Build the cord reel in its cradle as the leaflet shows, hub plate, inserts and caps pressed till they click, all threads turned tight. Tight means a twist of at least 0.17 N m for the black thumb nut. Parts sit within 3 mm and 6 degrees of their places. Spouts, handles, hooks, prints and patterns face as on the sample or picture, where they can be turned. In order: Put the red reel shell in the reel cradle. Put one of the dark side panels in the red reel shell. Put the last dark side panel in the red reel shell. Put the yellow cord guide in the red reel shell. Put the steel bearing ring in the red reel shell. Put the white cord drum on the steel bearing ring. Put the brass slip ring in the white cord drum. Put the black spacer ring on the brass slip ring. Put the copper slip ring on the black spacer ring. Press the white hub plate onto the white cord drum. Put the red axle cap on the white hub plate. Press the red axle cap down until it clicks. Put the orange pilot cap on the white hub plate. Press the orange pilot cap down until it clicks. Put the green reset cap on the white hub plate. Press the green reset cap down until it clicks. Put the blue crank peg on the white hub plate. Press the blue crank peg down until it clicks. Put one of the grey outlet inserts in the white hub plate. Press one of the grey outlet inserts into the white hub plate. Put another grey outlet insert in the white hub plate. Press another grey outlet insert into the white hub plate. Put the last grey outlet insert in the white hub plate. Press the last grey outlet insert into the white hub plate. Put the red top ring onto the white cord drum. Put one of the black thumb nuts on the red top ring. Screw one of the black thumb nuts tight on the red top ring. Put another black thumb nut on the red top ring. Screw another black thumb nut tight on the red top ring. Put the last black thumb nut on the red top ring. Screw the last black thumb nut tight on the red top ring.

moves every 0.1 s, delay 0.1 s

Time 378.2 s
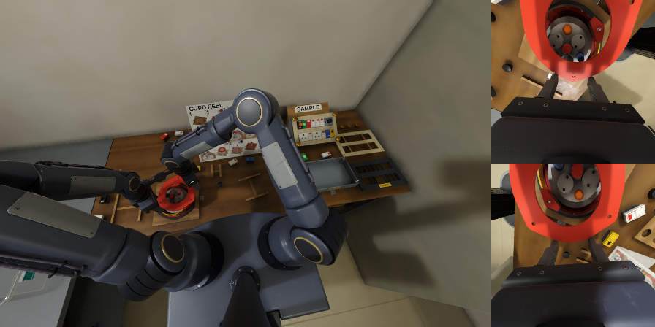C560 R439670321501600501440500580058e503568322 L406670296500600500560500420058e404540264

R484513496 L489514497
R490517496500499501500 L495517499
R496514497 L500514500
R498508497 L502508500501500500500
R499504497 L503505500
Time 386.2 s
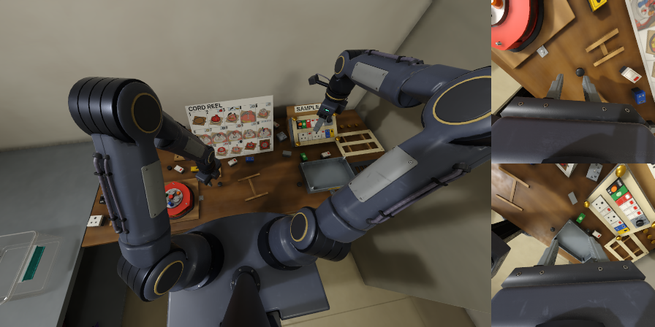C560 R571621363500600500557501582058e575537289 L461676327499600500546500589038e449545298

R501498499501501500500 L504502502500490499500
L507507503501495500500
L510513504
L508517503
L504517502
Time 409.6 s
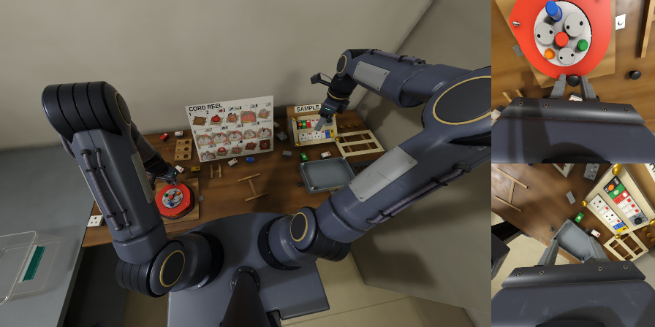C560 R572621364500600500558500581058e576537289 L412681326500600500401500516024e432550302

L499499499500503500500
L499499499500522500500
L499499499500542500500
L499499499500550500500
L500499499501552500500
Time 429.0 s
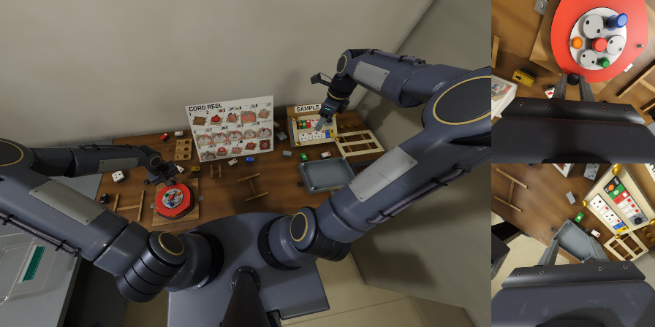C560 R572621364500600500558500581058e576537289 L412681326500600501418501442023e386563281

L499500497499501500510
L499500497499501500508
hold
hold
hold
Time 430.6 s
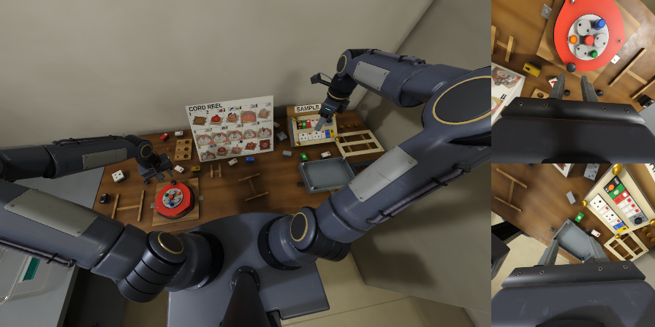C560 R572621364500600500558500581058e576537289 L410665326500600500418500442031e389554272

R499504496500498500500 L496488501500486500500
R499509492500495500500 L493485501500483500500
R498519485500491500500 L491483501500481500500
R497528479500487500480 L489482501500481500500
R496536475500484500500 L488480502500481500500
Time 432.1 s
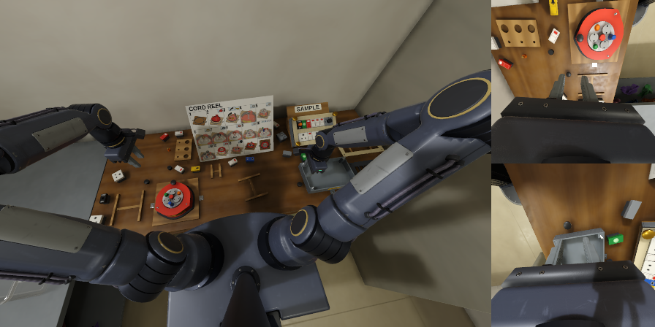C560 R567666334500600500490500600038e581542294 L394636330500600500506500400031e398542260

R499517492500497500500 L489480502500481500500
R499525492 L489480502500481500500
R499532493 L489481502500482500500
R499529495 L489482501500482500500
R500520497 L491484501500485500500
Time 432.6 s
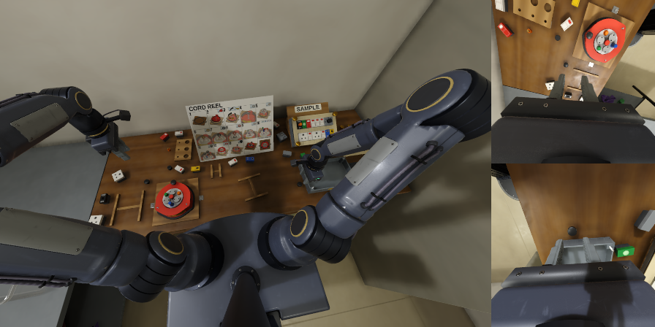C560 R567679330500600500483500599038e582548304 L388626331500600500541500409031e400540259

R501512499 L494488500500489500500
R500506499 L496493500500493500500
R500502499
R500501499 L500499499
hold
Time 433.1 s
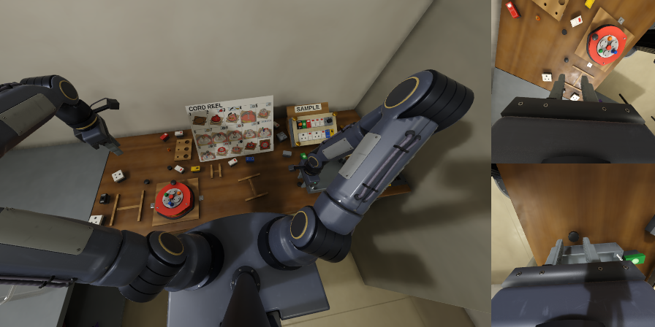C560 R566685330500600500483500599038e580552311 L385621332500600500557500418031e401540258

hold
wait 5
R501500500
hold
R501500499
hold
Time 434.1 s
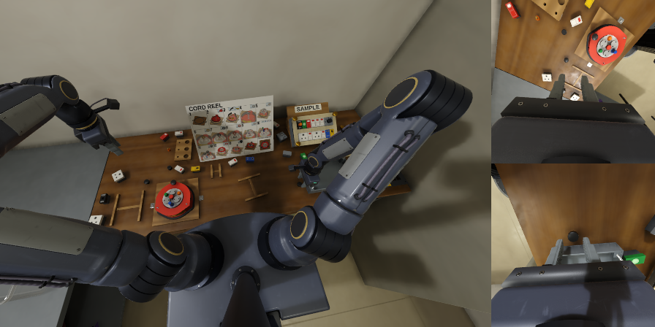C560 R567686330500600500483500599038e580552311 L385621332500600500557500418031e401540258

hold
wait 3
R500504499
R500509499
R500514499
R499518500
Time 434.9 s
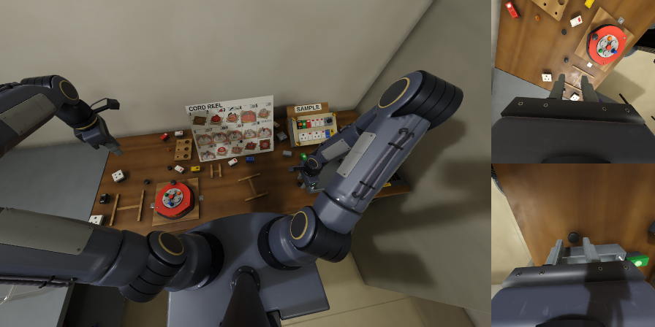C560 R567689330500600500483500599038e579554313 L385621332500600500557500418031e401540258

R500515499
R500509499
R500504499
hold
hold
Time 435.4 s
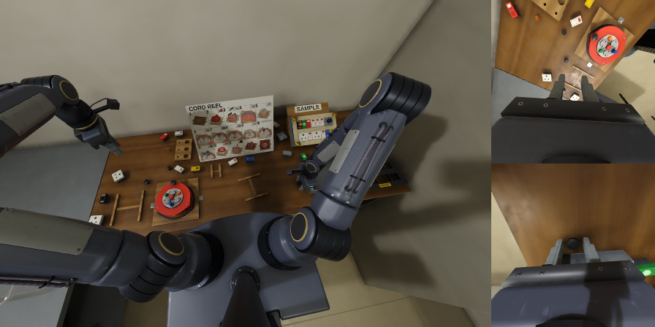C560 R567694330500600500484500599038e575558321 L385621332500600500557500418031e401540258

R500500499500500500473
hold
hold
hold
hold
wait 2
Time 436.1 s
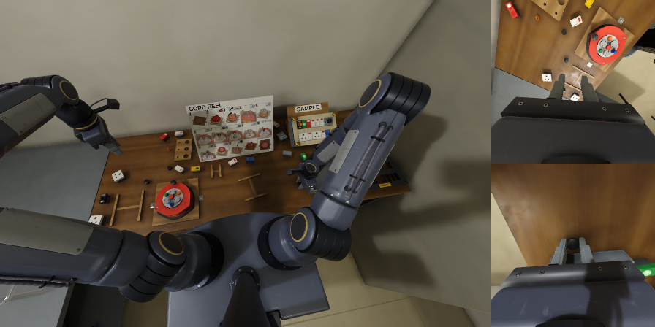C560 R567695330500600500484500599023e575559321 L385621332500600500557500418031e401540258

hold
R500494499
R500486499
R500474499
R498465499
R492464497
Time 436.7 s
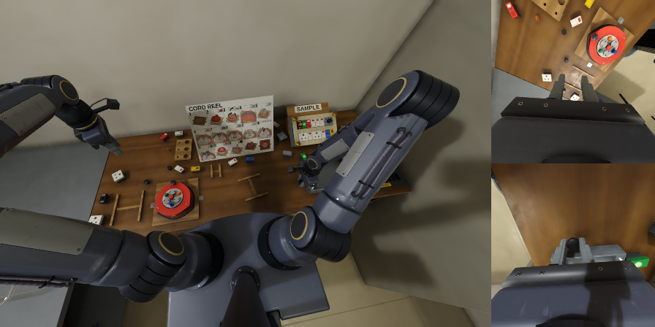C560 R566686330500600500484500599023e579554314 L385621332500600500557500418031e401540258

R486470496
R485480496500499500500
R488490497500497500500
R487495497500493500500
R484496496500490500500
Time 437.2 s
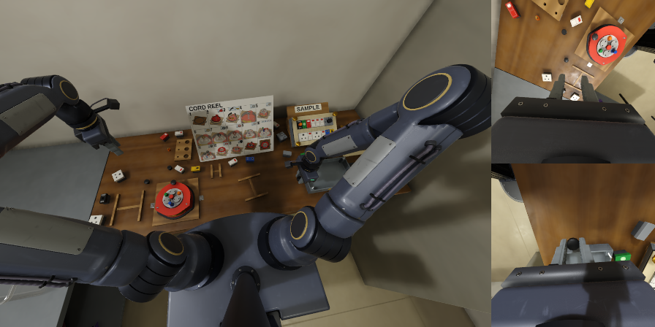C560 R560675329500600500480500598023e579545302 L385621332500600500557500418031e401540258

R476497494500488500500
R466497492500487501500
R457497490500485501500
R452497488500484500500
R450497488500483500500
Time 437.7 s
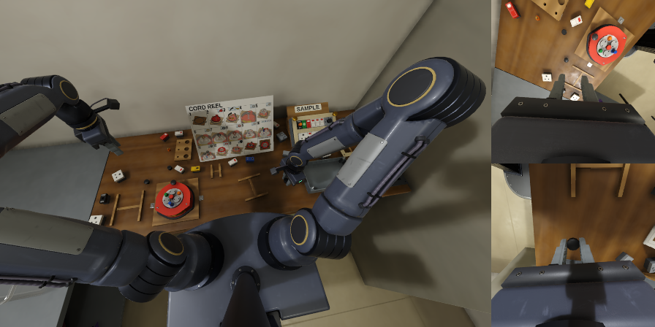C560 R542673325500600500456500590023e572544306 L385621332500600500557500418031e401540258

R449497488500483500500
R450497489500483501500
R450496489500483501500
R449496488500483500500
R450497488500483500500
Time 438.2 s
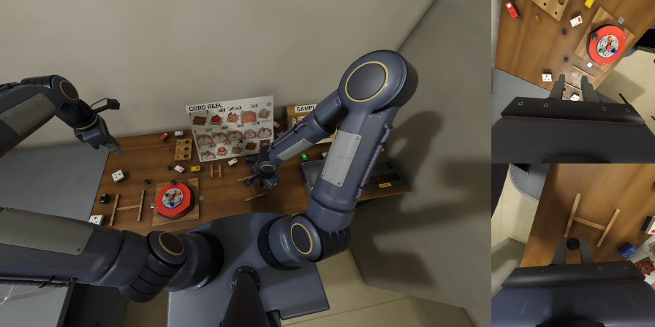C560 R514671319500600500430500571023e555545314 L385621332500600500557500418031e401540258

R448497488500483501500
R450497489500483501500
R451496489500483501500
R451496489500483501500
R449496488500483500500
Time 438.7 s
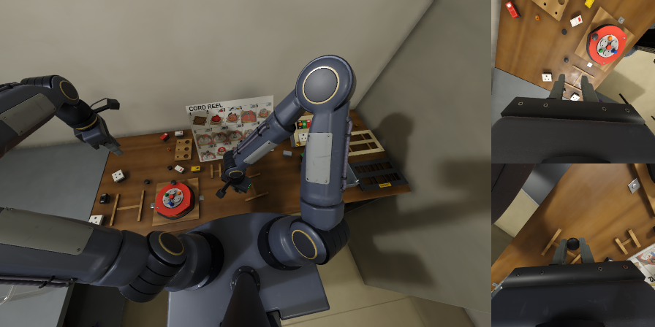C560 R486670313500600500411500545023e537549320 L385621332500600500557500418031e401540258

R449497489500483500500
R451497489500483500500
R451496489500483501500e468519505
R451496489500484501500
R450497489500483501500
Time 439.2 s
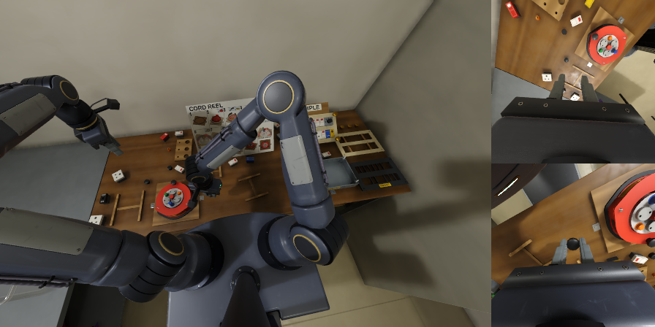C560 R458668307500600500401500514023e518558322 L385621332500600500557500418031e402540258

R455497489500484501500
R462497491500487501500
R473498494500490501500
R483499496500492500500
R488500497501494500500
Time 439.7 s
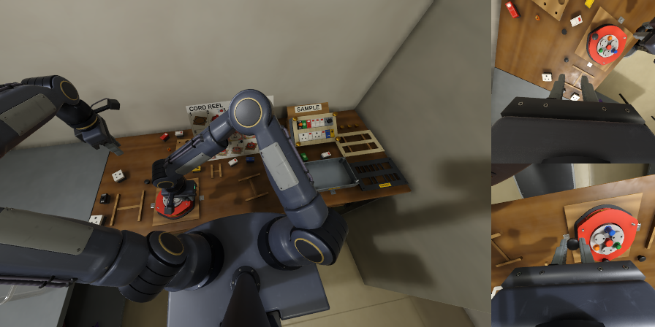C560 R438667302500600499401500488023e503567321 L385621332500600500557500418031e402540258

R490503497501496501500
R492509497
R495514498
R498512499500500500500 L501499499
R500508499
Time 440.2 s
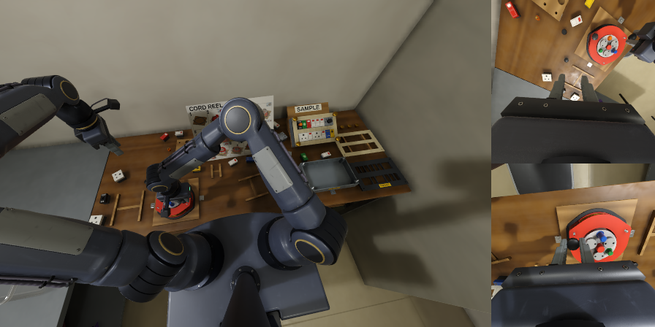C560 R433672301500600500401500483023e497571320 L385621332500600500557500418031e402540258

R501504499
R501503499
R501502499
R501501499
hold
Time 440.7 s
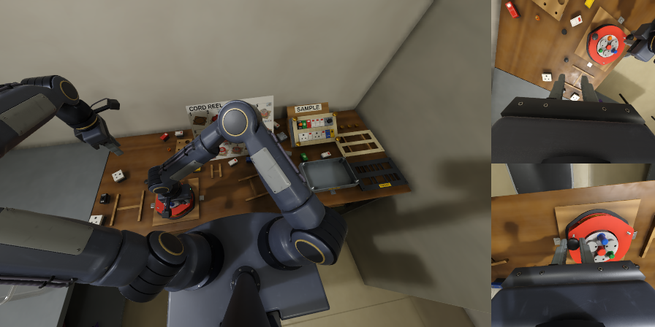C560 R433674301500600500401500483023e496573320 L385621332500600500557500418031e402540258

hold
hold
hold
hold
hold
hold
R502499500
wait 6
R500502498
R499505498
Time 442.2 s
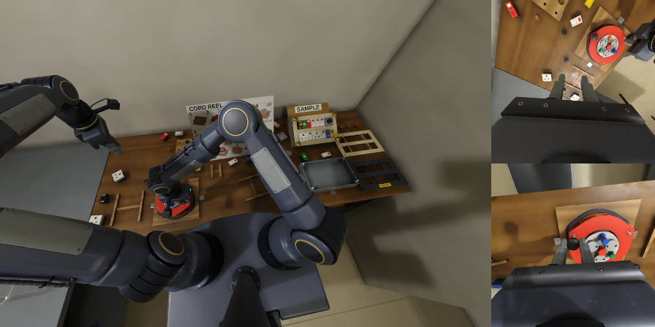C560 R433674301500600500401500483023e496573320 L385621332500600500557500418031e402540258

R500507498
R501507499
R501506499
R501505500
R501503500
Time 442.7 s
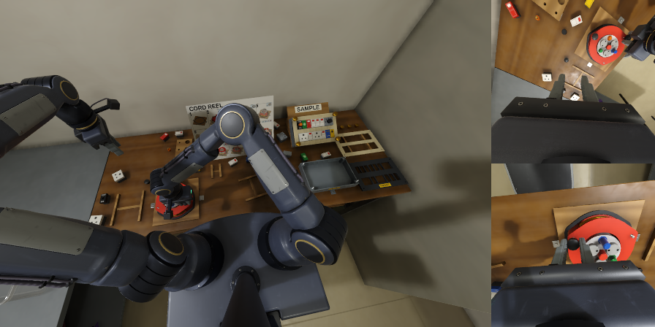C560 R432678301500600500401500483023e494575320 L385621332500600500557500418031e402540258

R501502499
R501501499
R501501499
R501502499
R501502499
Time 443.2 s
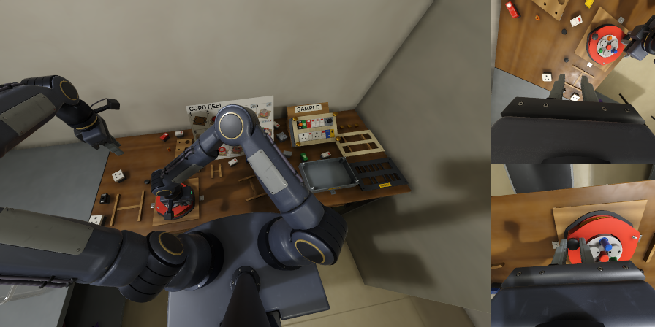C560 R432680301500600500401500483023e494576320 L385621332500600500557500418031e402540258

R501502499
R501501499
R501502499
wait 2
R501501499500522500500
R501501499500543500500
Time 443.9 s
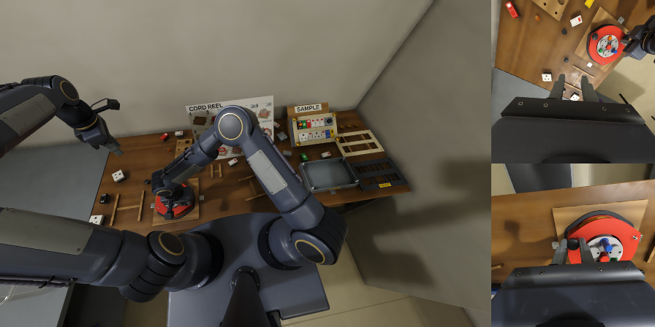C560 R432680301500600500401500487023e493576320 L385621332500600500557500418031e402540258

R501501499500552500500e495492490
R501501499500553500500
R501501499500552500500
R501501499500553500500
R501501499500552500500
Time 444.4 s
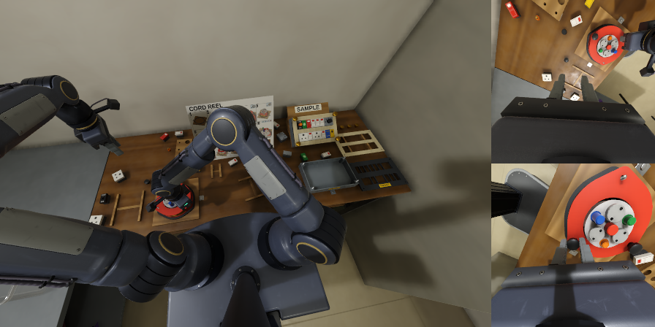C560 R432680301500600500432500573023e491571314 L385621332500600500557500418031e402540258

R501501499500553500500
R501501499500552500500
R501501499500552500500
R501501500500553500500
R501501500500553500500
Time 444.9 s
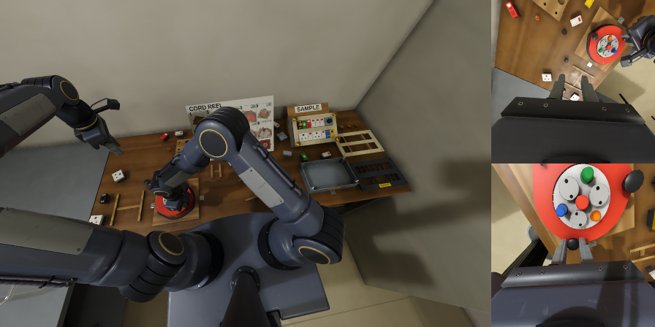C560 R432680301500600500522500598023e487566305 L385621332500600500557500418031e402540258

R501501500500552500500
R501501500500551500500
R501501500500552500500
R501501500500553500500
R501501500500553500500
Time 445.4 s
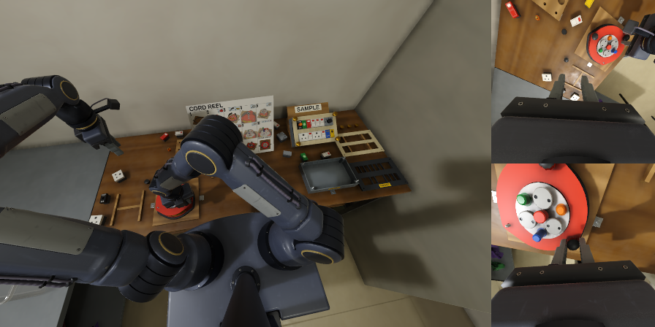C560 R432680301500600500593500538023e483562294 L385621332500600500557500418031e402540259

R502501500500553500500
R502501499500553500500e493500482
R502501499500553500500
R502501499500552500500
R502501499500550500500
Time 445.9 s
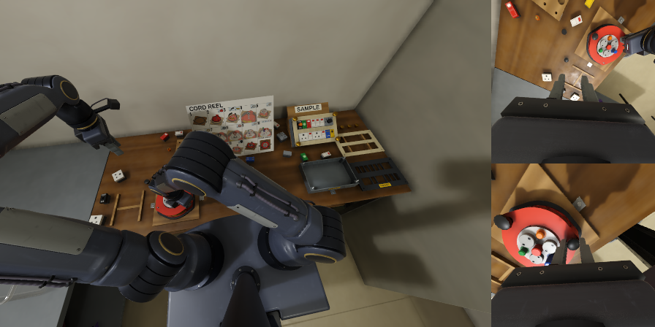C560 R432680301500600500583500444023e480561284 L385621332500600500557500418031e402540259

R502501499500531500500
hold
R501501499500502500500
hold
R501501499500501500510
R502501499500501500508
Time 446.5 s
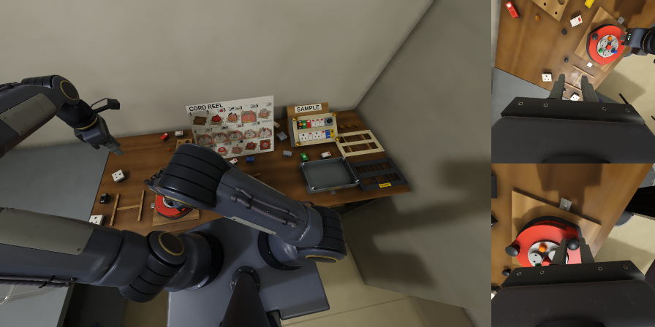C560 R432680301500600500557500418023e478562278 L385621332500600500557500418031e402540259

R502501499500500500500
hold
R501499500500496500500
R501499500500478500500
R500499499500459500500
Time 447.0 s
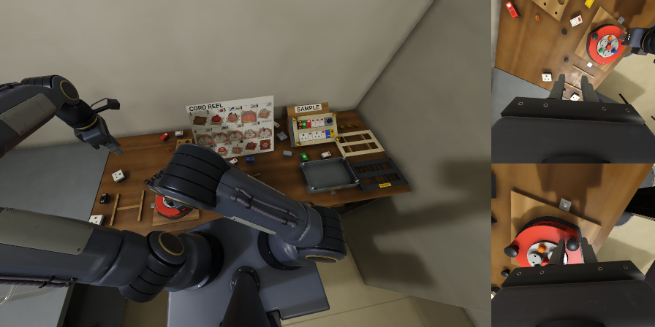C560 R433681301500600500559500419031e478562278 L385621332500600500557500418031e402540259

R500499499500451500500
R501499500500448500500
R501499499500447500500
R501498499500448500500
R501498499500448500500
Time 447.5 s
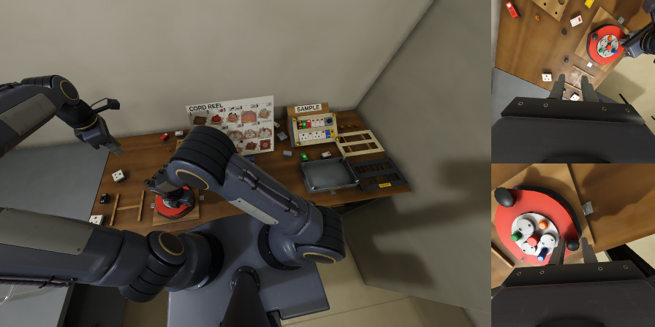C560 R432681301500600500600500494031e481562288 L385621332500600500557500418031e402540258

R501499499500449500500
R501499499500448500500e509506524
R501499499500448500500
R501500500499449500500
R501500499499448500500
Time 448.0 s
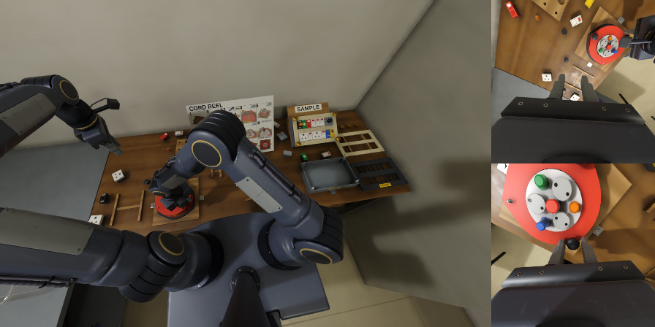C560 R432680301500600500560500580031e486564300 L385621332500600500557500418031e402540258

R501499499500449500500
R501499499500447500500
R501500499500448500500
R501500499500448501500
R501500499500449501500
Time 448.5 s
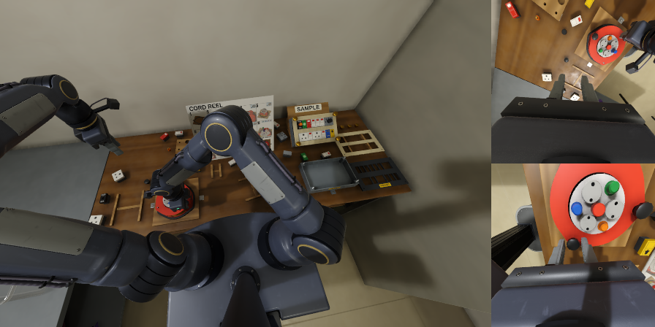C560 R432680301501600500466500594031e489568310 L385620332500600500557500418031e402540258

R502499500500449500500
R501499499500448500500
R501500499500448500500
R501500499500448500500
R501499499500448500500
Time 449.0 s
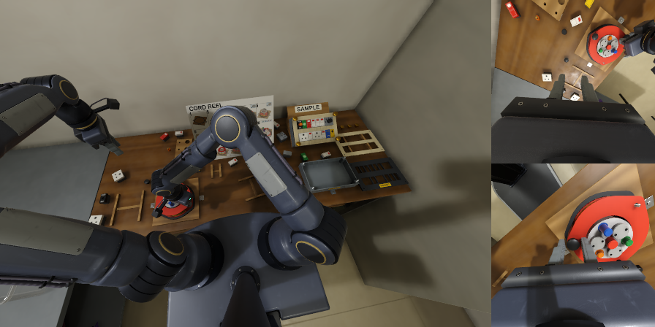C560 R432680301500600500403500524031e493574317 L385620332500600500557500418031e402540258

R501499499500449501500
R501499500500447501500
R501500499500447500500
R501500499500447500500e504515511
R501499499500448500500
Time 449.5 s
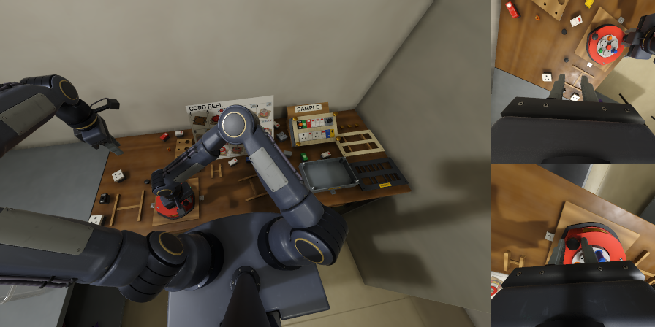C560 R432680301500600500426500432031e495580323 L385620332500600500557500418031e402540258

R502499499500451500500
R501500500500470501500
R501500499500490501500
hold
R501499499500500500480
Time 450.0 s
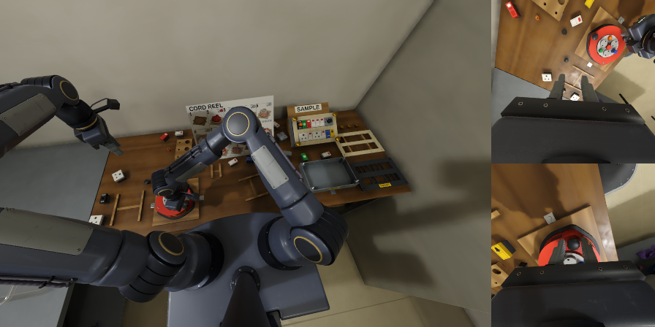C560 R432680301500600500484500401031e497585327 L385621332500600500557500418031e402540258

hold
hold
hold
hold
hold
R501499499500504500500
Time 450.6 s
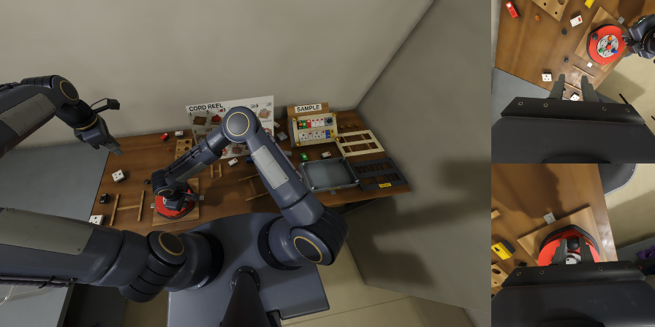C560 R432680301500600500484500401023e497585327 L385621332500600500557500418031e402540258

R501499499500522500500
R501499499500541500500
R501499499500550500500e496492493
R501499499500552500500
R501499499500552500500
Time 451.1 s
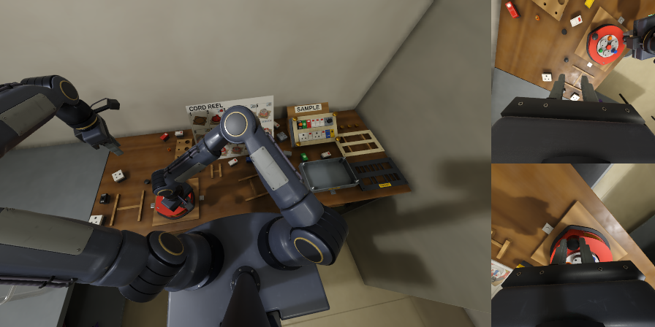C560 R432680301500600500437500422023e496581324 L385621332500600500557500418031e402540258

R501499499500552500500
R501499499500552500500
R501499499500552500500
R501499499500552500500e495491490
R501499499500551500500
